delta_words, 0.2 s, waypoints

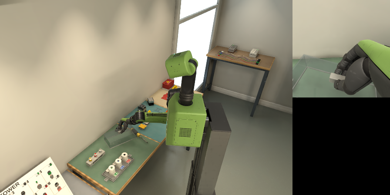R -168 1069 1239, -39 90 -17, -50 -5 87, 9, tips 14 33 124, 23 56 125, 7 58 125, -11 43 56. Base. Camera 1219, 1 53 85, 100 -2 0

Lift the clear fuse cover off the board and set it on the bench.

R down 21 near 1 tipnear 1 cw 1 tipright 2 close 9t503517494i498490496m499493497r500500500 B500500500
